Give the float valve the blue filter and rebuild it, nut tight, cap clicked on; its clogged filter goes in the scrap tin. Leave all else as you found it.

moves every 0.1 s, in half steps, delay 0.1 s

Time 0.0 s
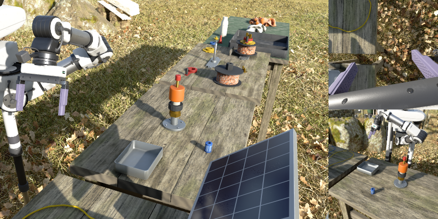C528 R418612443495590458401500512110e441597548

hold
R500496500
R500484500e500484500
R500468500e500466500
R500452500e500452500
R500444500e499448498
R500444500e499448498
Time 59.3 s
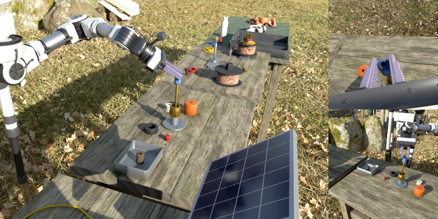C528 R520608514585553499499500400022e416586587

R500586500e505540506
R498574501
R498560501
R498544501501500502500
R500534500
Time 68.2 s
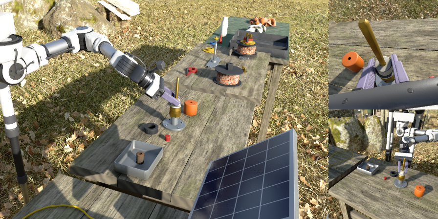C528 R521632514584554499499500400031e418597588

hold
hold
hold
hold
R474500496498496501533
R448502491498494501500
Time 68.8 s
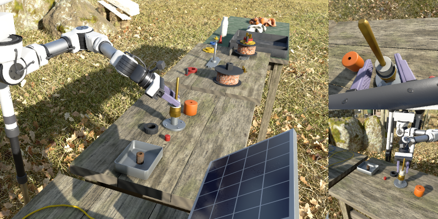C528 R520632514584555499499501400045e418597588

R421508481501490502500
R412516472501486502500e505494496
R408524463501484502500e519494485
R408528458501484502500
R414534456502484504500
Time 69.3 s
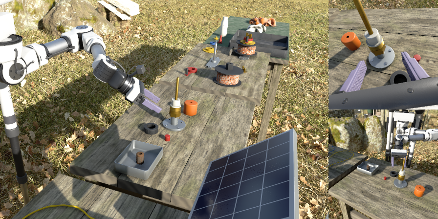C528 R500635507583555507509500400078e418596589

R421538457502484504500
R444538464501488502500
R469536475501492502500
R488522488
hold
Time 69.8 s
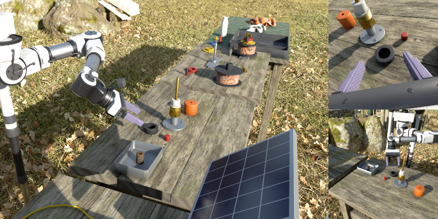C528 R486644499581557516519500402078e428600580

hold
hold
hold
R520516504
R541532508
R554544513498498501500e502516499
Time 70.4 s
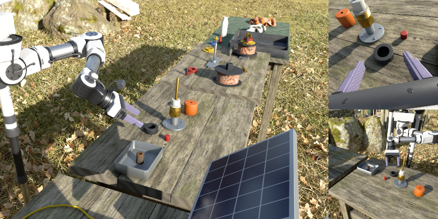C528 R486645499581557516519500402078e429601579

R551542512
R540530510
R527520505500500500466
R514510502
hold
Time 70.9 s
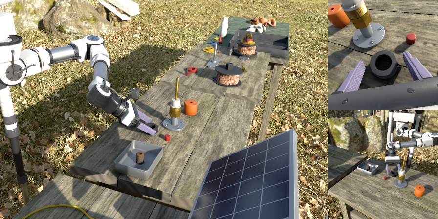C528 R498654501580557517520500402078e430605579

hold
hold
hold
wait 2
R500472500
R500442500
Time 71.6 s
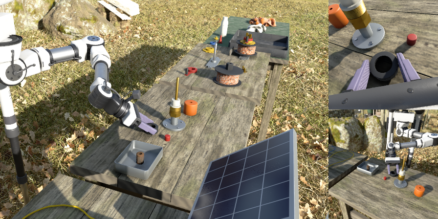C528 R498654501580557517520500402054e430605579

R503410501
R506394504500498500500e491444500
R511386506500496500500e490438498
R517386508
R523388512499496498500
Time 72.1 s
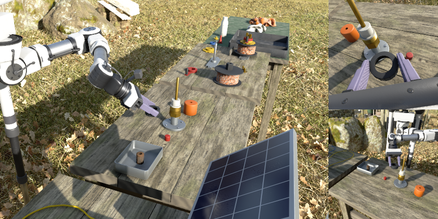C528 R499633502580558517521500402054e428594580

R527388516
R536392521500496500500
R545398526502496499500
R559414533
R568434539499498498500
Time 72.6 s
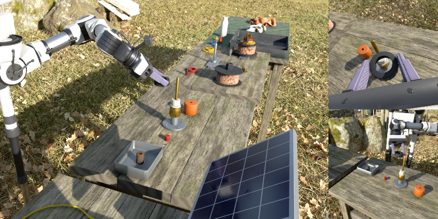C528 R507606507579558520525500403054e425583578

R564480539499498498500
R548526529499496498500
R527574516
R510600507
R501612502500498500500
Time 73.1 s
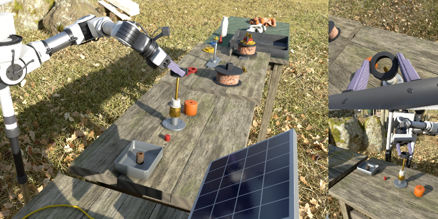C528 R520604514579557522527500404054e426584578

R498608501
R500588500e506536504
R498562501
R499532498
hold
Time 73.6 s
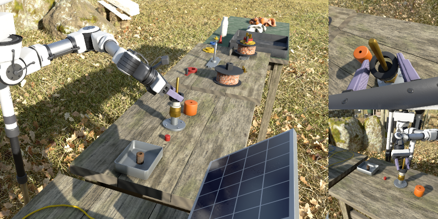C528 R520628514579557523528500404054e428595580

hold
hold
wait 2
R499502503
R501504502
R501508502
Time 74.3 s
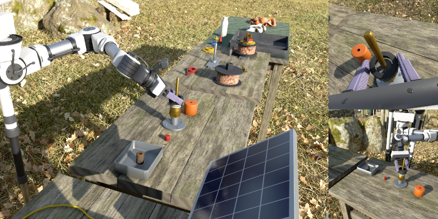C528 R520629514579557523528500404054e428596580

R500508500
R500508500
R500508500
hold
hold
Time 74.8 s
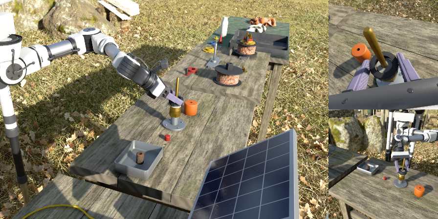C528 R520630515579557523528500404054e428596580

R500502500
R499498498
hold
R499502498
R500506500
